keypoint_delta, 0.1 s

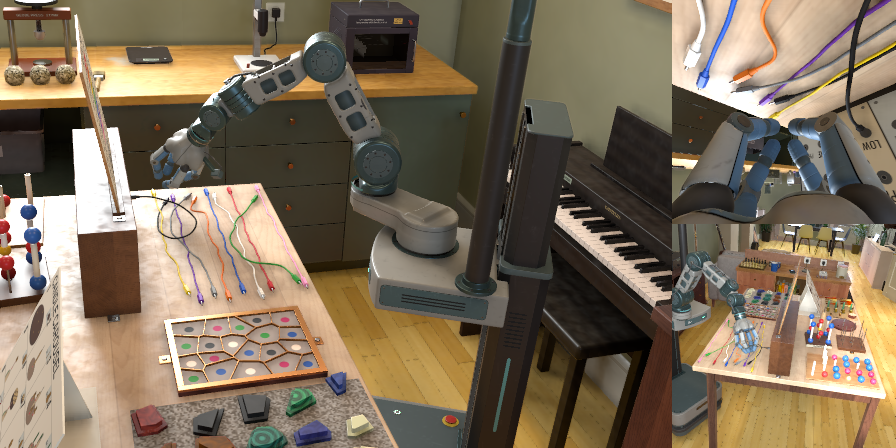R -369 844 1862, -52 80 30, -84 -43 -32, 23, tips 0 -21 158, 21 0 158, 0 21 158, -21 0 158. Base. Camera 925, 3 45 89, 100 -7 0

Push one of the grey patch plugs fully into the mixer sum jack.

R495498494523504513511501524t500500500i501500500m500500500r499500500 B500500500
